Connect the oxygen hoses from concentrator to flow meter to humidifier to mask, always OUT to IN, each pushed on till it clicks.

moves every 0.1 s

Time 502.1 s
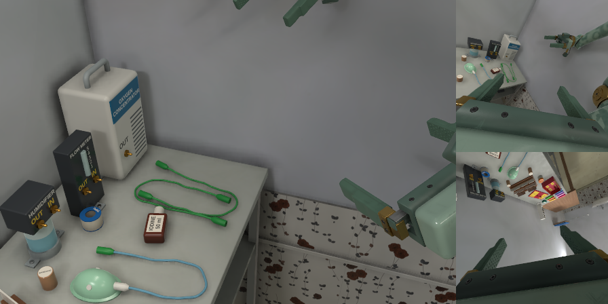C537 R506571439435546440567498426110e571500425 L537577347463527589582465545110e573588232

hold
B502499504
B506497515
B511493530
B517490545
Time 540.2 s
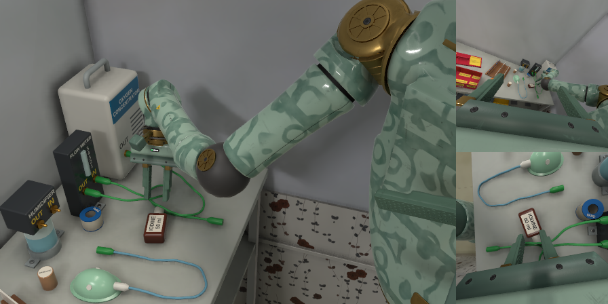C537 R454677436495591458401500510031e491621396 L521577312424527559549465580110e608588230

R524502498499469499500e485482495
R524502498499469499500e490487495
R524502499500469500500
R524502500500469500500
R524503501500469499503
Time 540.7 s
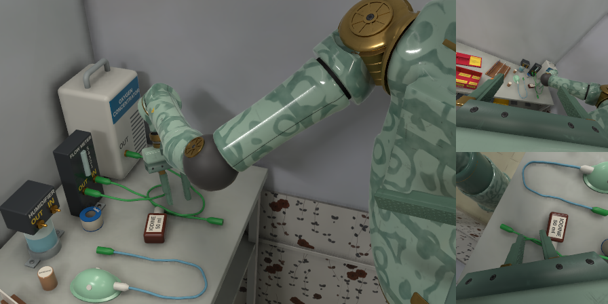C537 R466679436518591462410499456031e487615393 L521577312424527559549465580110e608588230

R523503501500469499500
R523503500500469499500
R523502501500469499500
R522502501501470499500
R520504502501472500500
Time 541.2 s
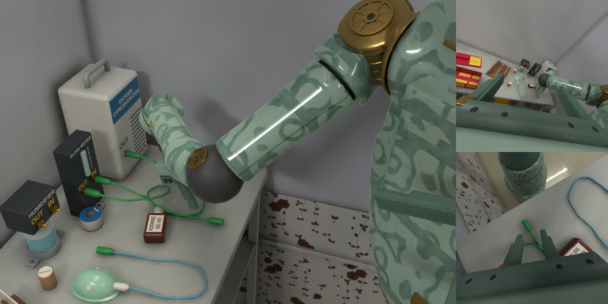C537 R478680436536591478448500414034e489616385 L521577312424527559549465580110e608588230

R517507502500475500500
R511511501500484499500
R505513501500493499500
R501510501500498500500
R500504501
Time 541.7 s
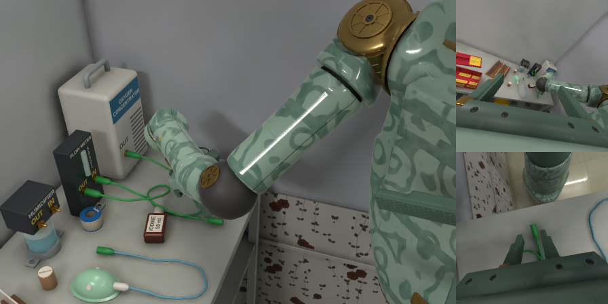C537 R483686437541591488472500404034e494620382 L521577312424527559549465580110e608588230

R500501500
hold
hold
R504507496500497500500
R507513493500494500500
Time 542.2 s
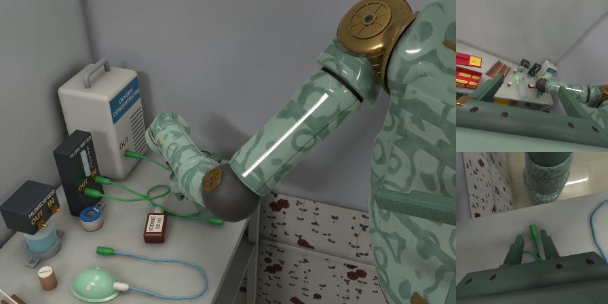C537 R485688436541591489474500403034e495621381 L521577312424527559549465580110e608588230

R506514494500495500500
R503513497500497500500
R502512499
R501510500500499500496
R500506500
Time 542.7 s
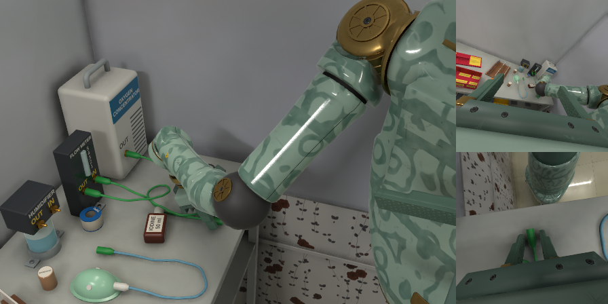C537 R486694435542590491478500402030e499625381 L521577312424527559549465580110e608588230

hold
hold
R500500500500500501470
hold
R500500500500500500500
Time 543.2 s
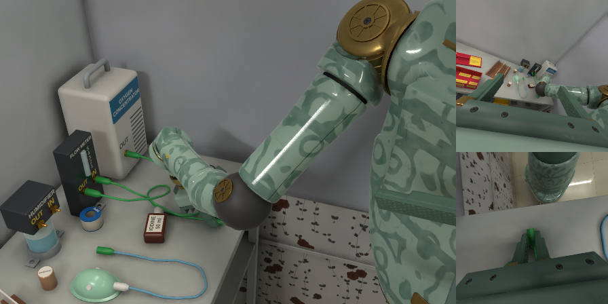C537 R486694435541591491478500402014e500625381 L521577312424527559549465580110e608588230

hold
hold
hold
R500488500500501500500
R499476500500503500500
R493468499500512500500
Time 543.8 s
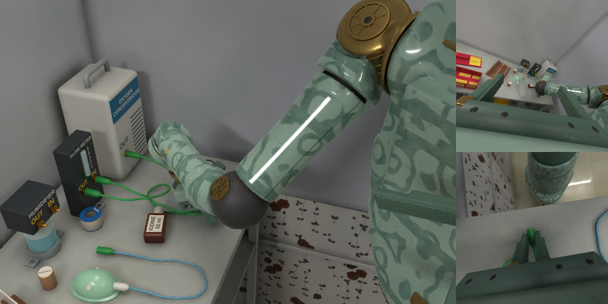C537 R485690435541591490477500403014e498622379 L521577312424527559549465580110e608588230

R486466498500522500500
R481469499500528500500
R480473499499530500500
R479476499499530500500
R478477498500530500500
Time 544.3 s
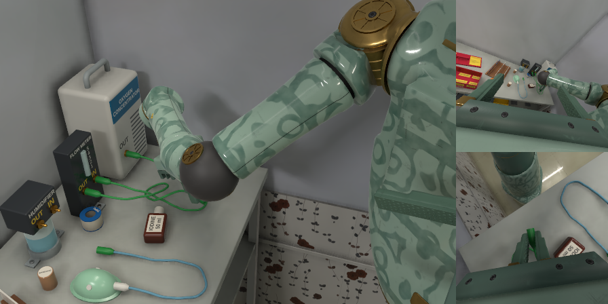C537 R476674434532591472434500425014e486611384 L521577312424527559549465580110e608588230

R478479497500530500500e490489509
R477483497500530500500e493491507
R476489496500530501500e493489505
R474493494500530501500e495492502
R474496492500530501500e498495498
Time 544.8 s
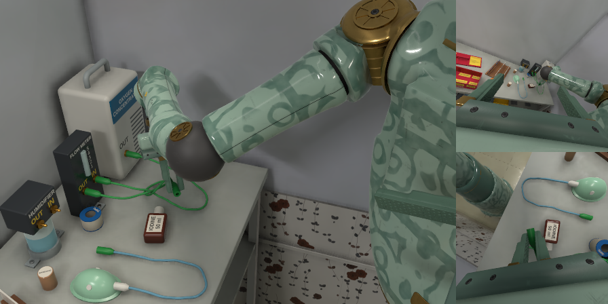C537 R463666431513591460404500471014e482605387 L521577312424527559549465580110e608588230

R473498492500531501500e502502496
R473499493501531501500e507510494
R474499493501530500500e511516493
R473499493500530501500e513517493
R473499493500531501500e513516492
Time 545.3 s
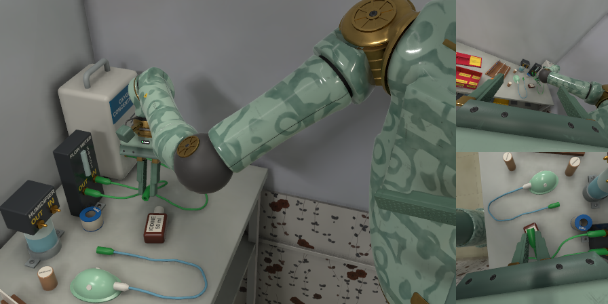C537 R449665427490591460403500525014e486610384 L521577312424527559549465580110e608588230

R474499494500531501500e511511490
R474499494500530501500e508505487
R474499495500531501500e508504486
R475499494501531501500e507501483
R478500493501531501500
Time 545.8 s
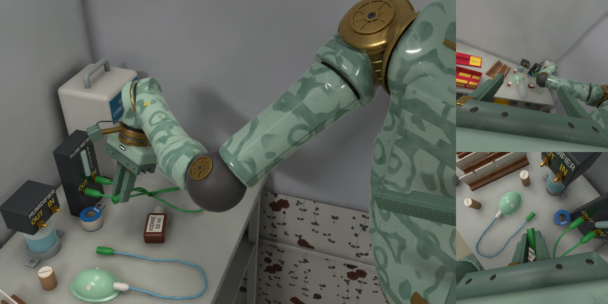C537 R435665423470591471432500573014e490613378 L521577312424527559549465580110e608588230

R480501492500531501500
R483502491500531501500
R484502490500530501500
R485502489500530501500
R486502490500531501500
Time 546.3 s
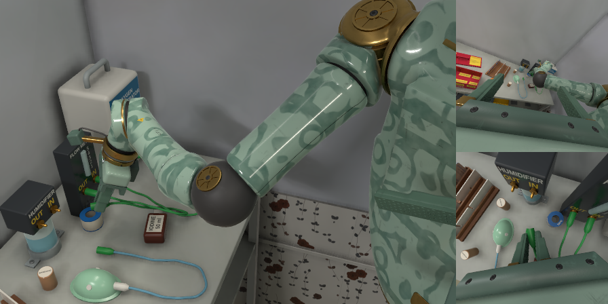C537 R426666418458591491480500598014e493609366 L521577312424527559549465580110e608588230

R485502490500531501500
R485502491500529500500
R483502495500524500500
R481503498500518501500
R482502502500510501500
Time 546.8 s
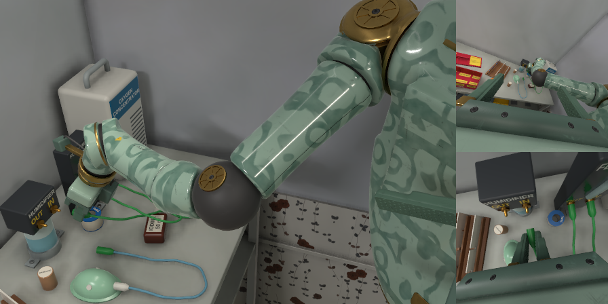C537 R417668414459591511527500596014e493604362 L521577312424527559549465580110e608588230

R486502504
R492501504
R496500502500500500500
hold
hold
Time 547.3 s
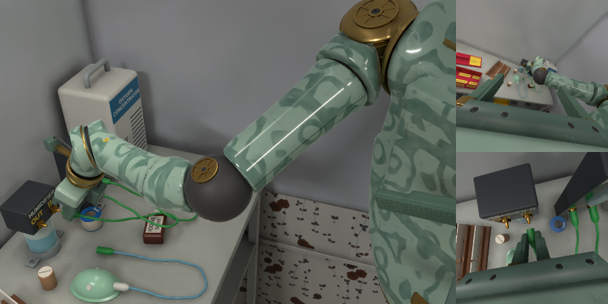C537 R412669415459590513530500596014e491604365 L521577312424527559549465580110e608588230

hold
R498501500
R496501501
R494501503
R493500503
R493499503
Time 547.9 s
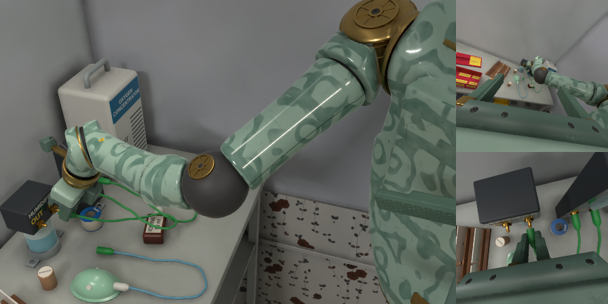C537 R410669415459590513530500596014e490604367 L521577312424527559549465580110e608588230

R493499502
R491500503
R490500504
R489500503
R488500504
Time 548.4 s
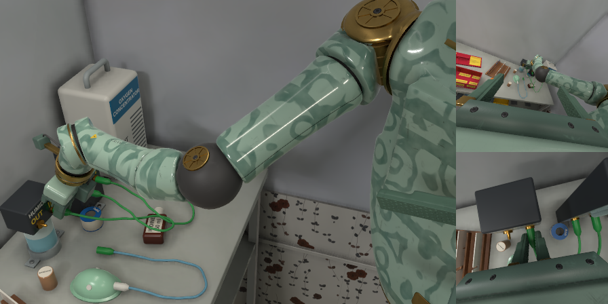C537 R407669417460591513530500595014e487604371 L521577312424527559549465580110e608588230

R487500504
R485501505
R484501505
hold
hold
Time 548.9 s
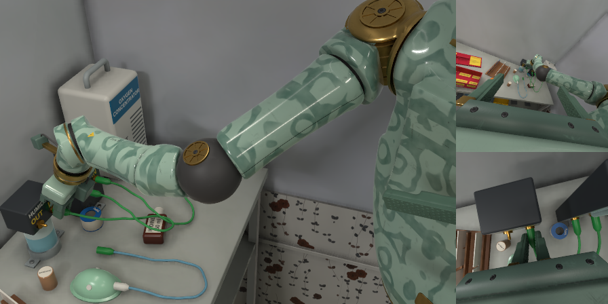C537 R407669416462592512530500595014e486603373 L522577312424527559549466580110e608588230

R490501503
R496501501
R500501500
R503500499
R503500499
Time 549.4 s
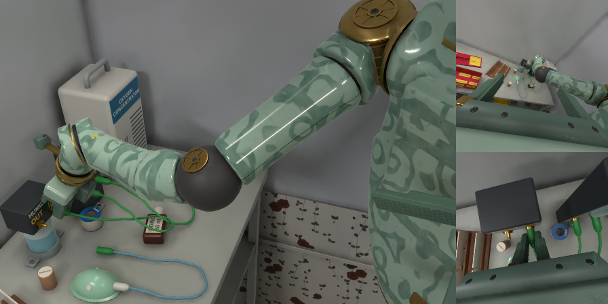C537 R407669417459590513530500596014e488604370 L520577312424527559549465580110e608588230

hold
hold
R501500499500500500514
R501499499
R504491498
R510484496
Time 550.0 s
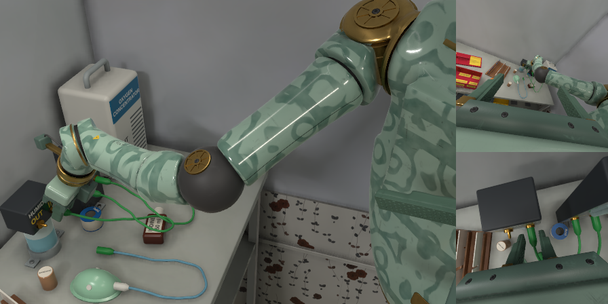C537 R408668416459590513530500596028e488604369 L521577312424527559549465580110e608588230

R522487491500498500500
R533496485500496501500
R538506483501494503500
R536513483501494503496
R526519487501493503500
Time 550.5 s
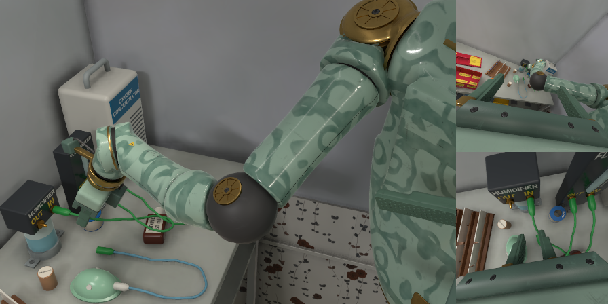C537 R424667409454588510522500597025e500606355 L521577312424527559549465580110e608588230

R515522491501493503500
R507526497501495502500
R503528502500497501500
R501527508
R501525510500500500504
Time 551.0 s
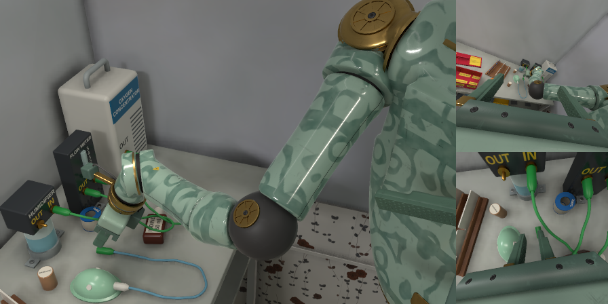C537 R428681409451587507515500599024e506614357 L521577312424527559549465580110e608588230

R501519510
R502513508
R502507506
hold
R500501501
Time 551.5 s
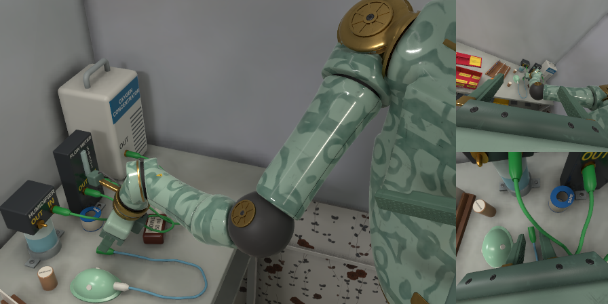C537 R428687412451587508515500599028e506618361 L521577312424527559549465580110e608588230

R500500500
hold
hold
R496507500500499501500
R492515500
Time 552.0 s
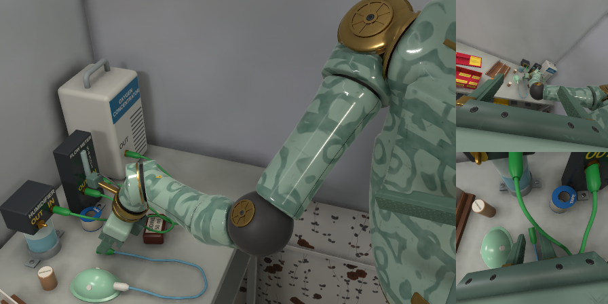C537 R427689412450587507514500599028e505618362 L521577312424527559549465580110e608588230

R494517501
R498514501500500501496
R500508500
R500503500
R500501500
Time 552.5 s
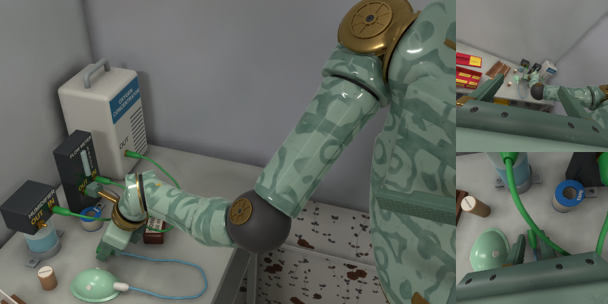C537 R426694412449586507514500599028e505621365 L521577312424527559549465580110e608588230

hold
hold
R500501501500500499476
hold
hold
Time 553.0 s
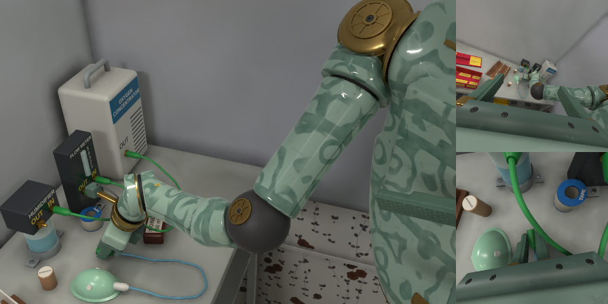C537 R426694411450586507514500599014e505620365 L521577312424527559549465580110e608588230

hold
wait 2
R500489499
R499477495
R493467484500503500500
R488462477500506500500
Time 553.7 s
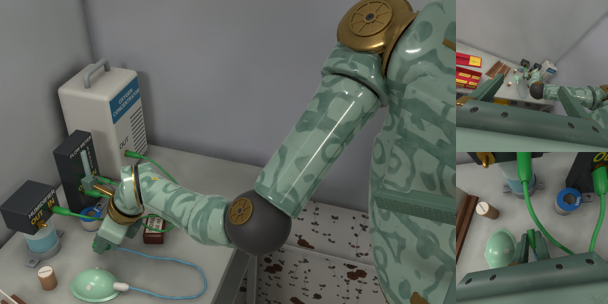C537 R425686409450586508515500599014e505616361 L521577312424527559549465580110e608588230

R483458479500509500500
R480460487500509500500
R478469496500507501500
R477480502500505501500
R480491504
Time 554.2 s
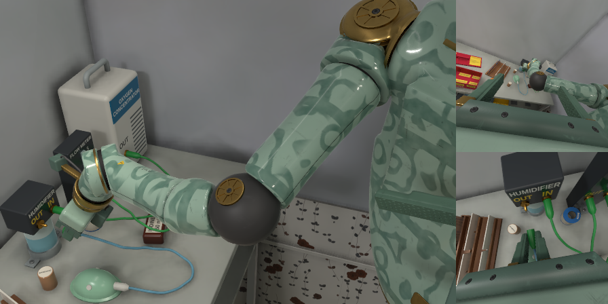C537 R414669403451586514528500596014e499604355 L521577312424527559549465580110e608588230

R485498504500501500500
R491501503
R496500502
hold
hold
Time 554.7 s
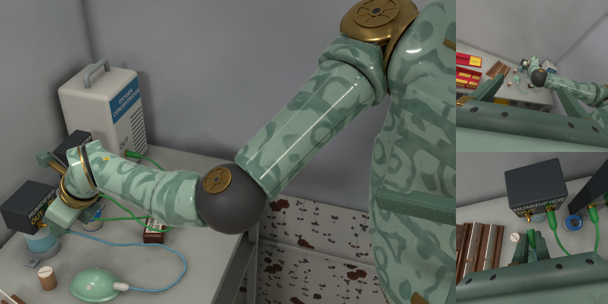C537 R410668404451586515529500596014e495603358 L521577312424527559549465580110e608588230

R498500501
R495501502
R493500503
R493500503
R493499502
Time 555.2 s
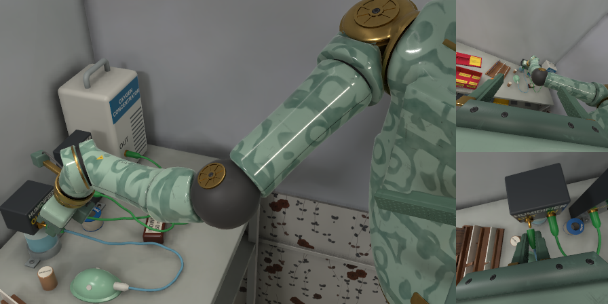C537 R407669405451586515529500596014e493603361 L521577312424527559549465580110e608588230

R493499503
R492499503
R491499503
R490499504
R489499504
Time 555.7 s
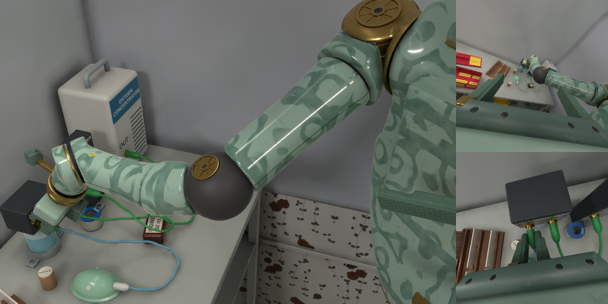C537 R404669406453587515529500596014e491603364 L521577312424527559549465580110e608588230

R486499505
R486499504
hold
hold
hold
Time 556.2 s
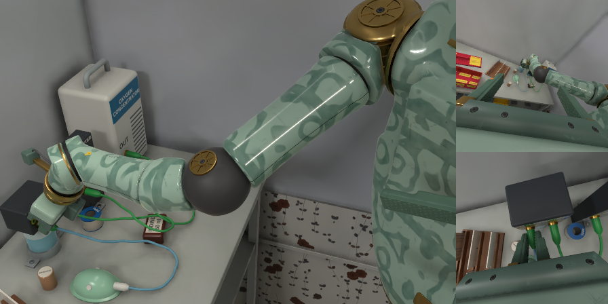C537 R403669406454587515530500595014e489602366 L522577312424527559549465580110e608588230

R492499503
R497499501
R500499500
R502499499
R503499499
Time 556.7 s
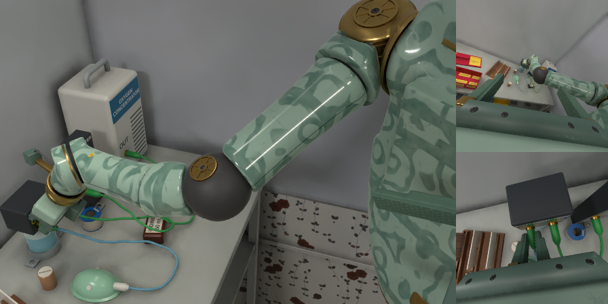C537 R403669406451586515529500596014e491603364 L520577312424527559549465580110e608588230

hold
hold
R501499499500500500514
R500497499
R504489498
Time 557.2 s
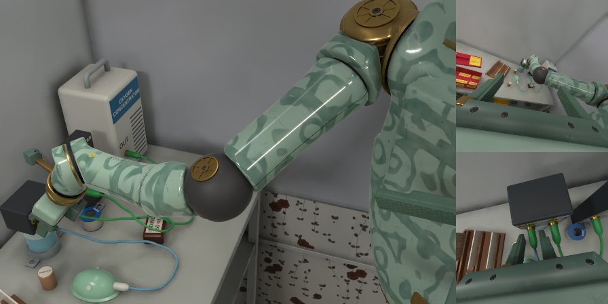C537 R403668406451586515529500596028e491603364 L521577312424527559549465580110e608588230

R508479498500500499511e501486486
R513469495
R517461495500500500513
R519458494
R519460494500500499508
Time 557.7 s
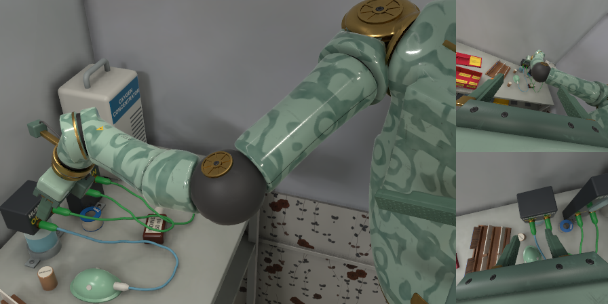C537 R411650403451586515529500596060e494594353 L521577312424527559549465580110e608588230

R516467495
R512476497
R507487498
R502495499499501500500
hold
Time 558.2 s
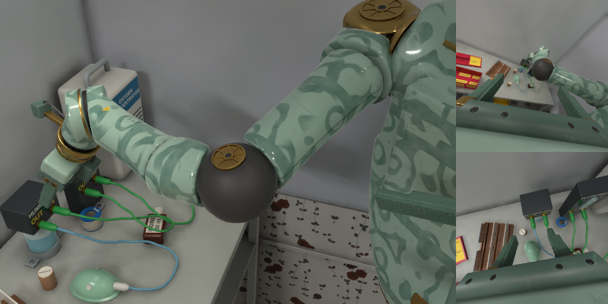C537 R415641402451586515529500596060e497588348 L521577312424527559549465580110e608588230

R500500501500500500500
hold
hold
hold
hold
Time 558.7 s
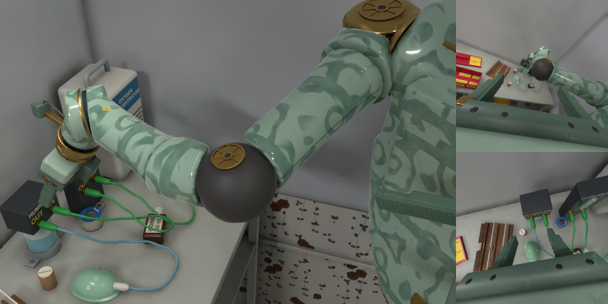C537 R415641402451586515529500596060e497588348 L521577312424527559549465580110e608588230

hold
hold
hold
hold
hold
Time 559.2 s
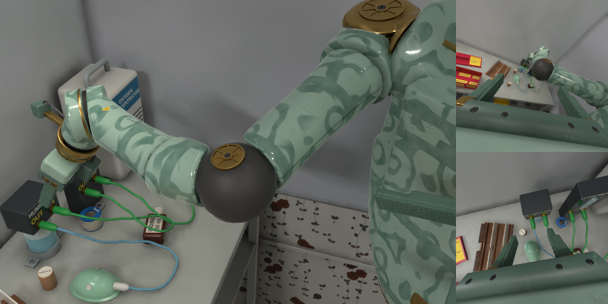C537 R415641402451586515529500596060e497588348 L521577312424527559549465580110e608588230

done
